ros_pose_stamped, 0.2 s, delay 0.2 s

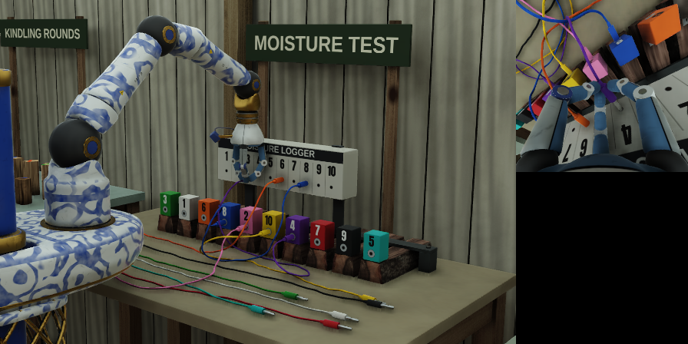R 610 -9 979, 1 -1 -100, 89 45 1, 9, tips 0 -11 145, 14 10 146, -9 1 143. Base. Camera -921 -1345 1364, 75 64 -18, 65 -76 1
pose: {position: {x: 0.6102, y: -0.0088, z: 0.9788}, orientation: {x: 0.525, y: 0.851, z: 0.000, w: 0.005}}
gripper: {position: 0.0087}
thumb: {thumb_x: 0.0000, thumb_y: -0.0110, thumb_z: 0.1448}
index: {index_x: 0.0136, index_y: 0.0096, index_z: 0.1463}
middle: {middle_x: -0.0092, middle_y: 0.0013, middle_z: 0.1430}
base: {forward: 0.0000, left: 0.0000, turn_left: 0.000}

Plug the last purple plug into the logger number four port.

pose: {position: {x: 0.6155, y: -0.0087, z: 0.9804}, orientation: {x: 0.524, y: 0.849, z: 0.034, w: 0.061}}
gripper: {position: 0.0000}
thumb: {thumb_x: 0.0000, thumb_y: -0.0037, thumb_z: 0.1408}
index: {index_x: 0.0003, index_y: -0.0002, index_z: 0.1387}
middle: {middle_x: -0.0004, middle_y: -0.0001, middle_z: 0.1388}
base: {forward: 0.0000, left: 0.0001, turn_left: 0.000}
